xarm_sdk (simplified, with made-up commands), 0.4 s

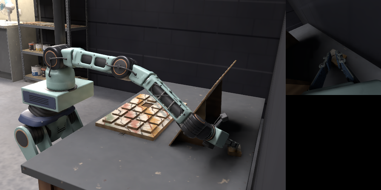R 820 114 39, 42 76 -50, 88 -48 0, 18. Base. Camera 921 -981 599, -40 85 -33, 90 44 4
arm.set_servo_cartesian([820.3, 114.4, 39.5, 179.7, -59.7, 61.4])
arm.set_gripper_position(111)
base.move(0.0, 0.0, 0.0)

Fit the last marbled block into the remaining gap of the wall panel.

arm.set_servo_cartesian([794.3, 79.7, 34.4, 179.6, -59.2, 61.4])
arm.set_gripper_position(112)
